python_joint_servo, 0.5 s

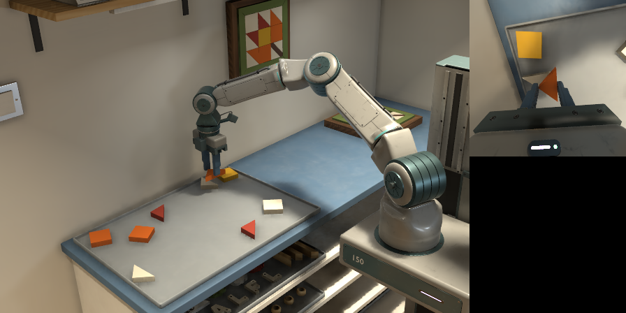R joints -72 -61 -126 71 -49 71 -50, 158 -626 80, -1 0 -100, 6 100 0, 38. Torso joints 443. Base. Camera 1182 631 918, -60 -67 -44, -73 68 -5
arm.servo_j([-1.255, -1.067, -2.202, 1.247, -0.853, 1.231, -0.879])
arm.gripper.move(0.038)
torso.move(0.443)
base.move(0.000, 0.000, 0.000)

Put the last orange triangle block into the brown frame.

arm.servo_j([-0.924, -0.955, -2.196, 1.507, -0.828, 1.125, -0.669])
arm.gripper.move(0.034)
